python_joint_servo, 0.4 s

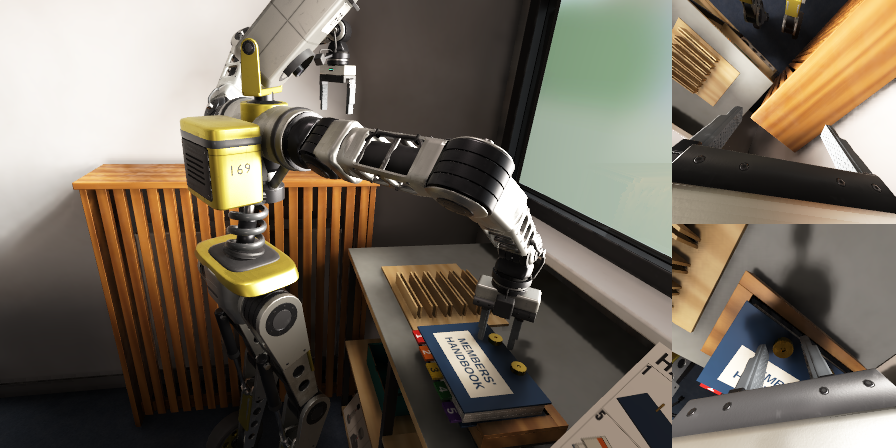R joints 49 99 -84 105 87 -55 167, 265 -509 88, 0 0 -100, 34 -94 0, 45. L joints 140 37 -108 101 -50 97 -121, 374 150 467, 0 0 -100, 0 100 0, 110. Torso joints 471. Base. Camera -398 -761 590, 60 70 -39, 76 -64 4
right.servo_j([0.848, 1.729, -1.467, 1.835, 1.510, -0.955, 2.923])
right.gripper.move(0.045)
left.servo_j([2.436, 0.649, -1.892, 1.756, -0.873, 1.687, -2.105])
left.gripper.move(0.110)
torso.move(0.471)
base.move(0.000, 0.000, 0.000)

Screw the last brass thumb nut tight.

right.servo_j([0.817, 1.731, -1.442, 1.838, 1.509, -0.948, 2.217])
